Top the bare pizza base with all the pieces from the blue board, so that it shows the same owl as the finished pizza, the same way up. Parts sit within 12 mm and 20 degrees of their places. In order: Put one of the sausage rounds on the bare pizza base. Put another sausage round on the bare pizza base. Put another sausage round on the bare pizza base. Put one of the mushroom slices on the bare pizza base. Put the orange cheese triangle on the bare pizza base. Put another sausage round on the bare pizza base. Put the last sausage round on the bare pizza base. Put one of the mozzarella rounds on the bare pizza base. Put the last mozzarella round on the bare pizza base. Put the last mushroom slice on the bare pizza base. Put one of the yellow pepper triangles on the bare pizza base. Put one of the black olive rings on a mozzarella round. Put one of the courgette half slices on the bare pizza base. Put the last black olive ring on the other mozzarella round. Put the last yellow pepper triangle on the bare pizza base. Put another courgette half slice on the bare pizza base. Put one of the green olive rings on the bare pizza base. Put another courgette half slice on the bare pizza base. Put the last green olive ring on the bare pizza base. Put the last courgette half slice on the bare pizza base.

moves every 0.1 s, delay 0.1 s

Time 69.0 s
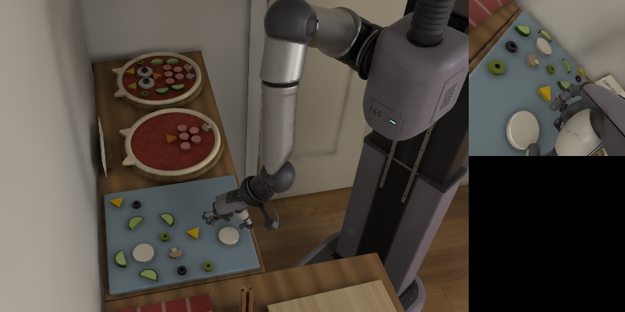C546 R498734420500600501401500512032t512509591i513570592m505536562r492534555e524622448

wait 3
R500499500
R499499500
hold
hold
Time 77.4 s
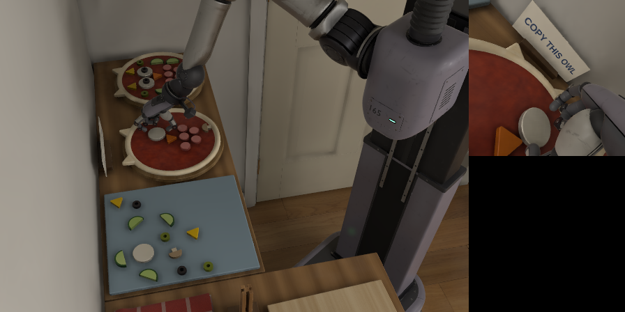C546 R449734498499600500400499496032t513508592i513570592m505537562r492534555e506626519

R501486443500506500500
R501491427500508500500
R502496418500509500500e494496417
R502499414500509500500e501501411
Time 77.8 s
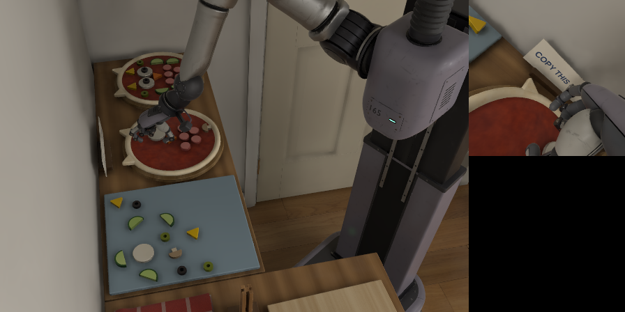C546 R449730473499600500400499506032t513508592i513570592m505537562r492534555e503621497

R503500413500509500500e510506410
R503500413500509500500e514511419
R504500412500509500500e513517437
R504500413499509500500
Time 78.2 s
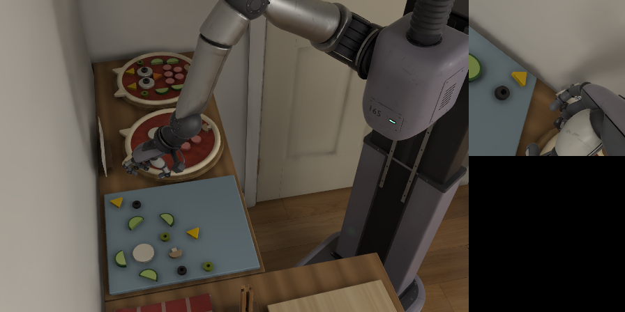C546 R450730443499600501401499516032t513508592i513570592m505537562r492534555e507624469

R504500414499509499500
R503500419499509499500
R503501426500508499500
R504505441500507500500
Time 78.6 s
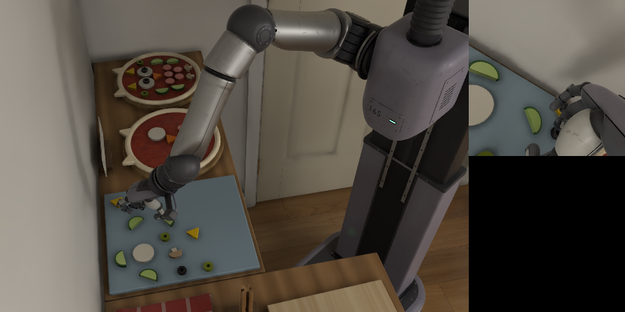C546 R451731419500600500403500525032t513508592i513570592m505537562r492534555e508635457

R503509458499505500500
R503509475
R501506488
hold
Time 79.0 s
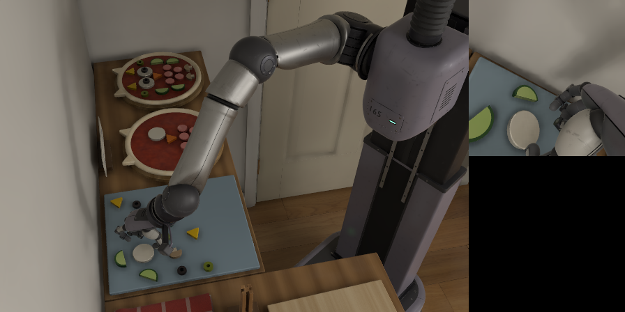C546 R451734408500600500404500529032t513508592i513570592m505537562r492534555e509644452

hold
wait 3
R501498501
hold
hold
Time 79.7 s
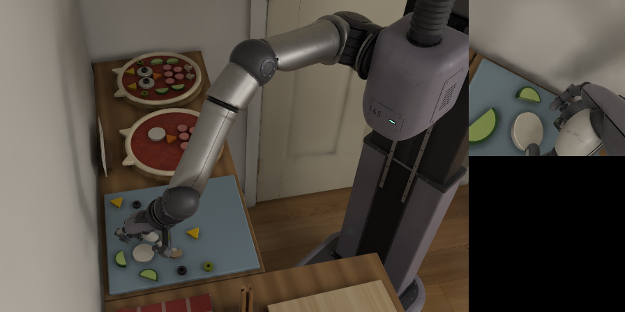C546 R451734408500600500404500529032t513508592i513570592m505537562r492534555e509645451

hold
R501505501
R501511501
R501517501
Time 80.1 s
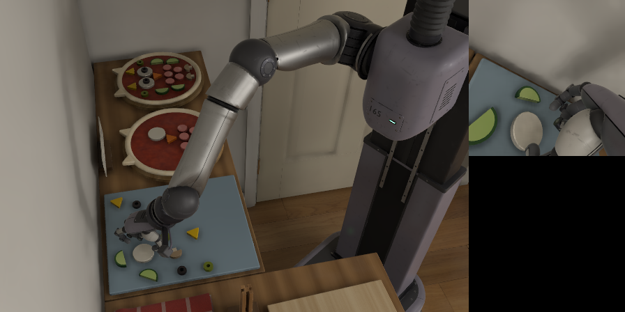C546 R451736408500600500404500529032t513508592i513570592m505537562r492534555e509646451

R500517500
R501514500
R501509500
R501504500
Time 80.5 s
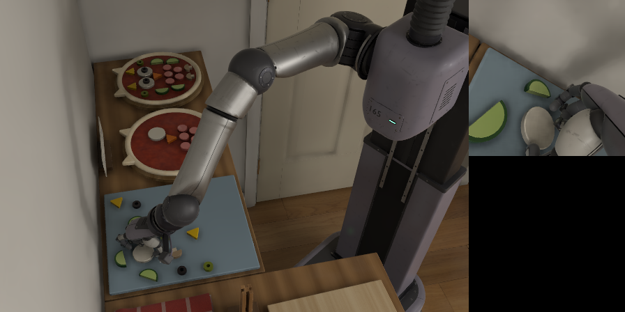C546 R451741408500600500404500529032t513508592i513570592m505537562r492534555e509650450

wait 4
R502500500
hold
hold
Rt500503499i500496499
Rt500505499i500495499
